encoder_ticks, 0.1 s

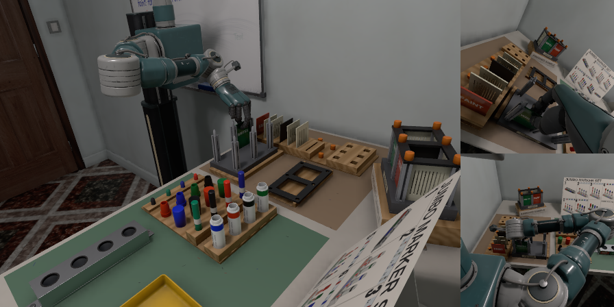R joints 92 38 -99 136 45 -92 103, 435 -34 109, 7 1 -100, 100 -5 7, 0, tips 15 38 124, 24 52 126, 7 53 125, -10 42 56, -22 41 52. Torso joints 649. Base. Camera 1071 -715 490, -64 62 -46, 72 69 -8
3095,2485,919,3598,2561,1007,3222,0,15,38,124,24,52,126,7,53,125,-10,42,56,-22,41,52,649,0,0,2048

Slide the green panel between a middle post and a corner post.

3096,2487,920,3599,2563,1007,3220,1,15,38,124,24,53,126,6,54,125,-11,42,57,-21,40,52,649,0,0,2048
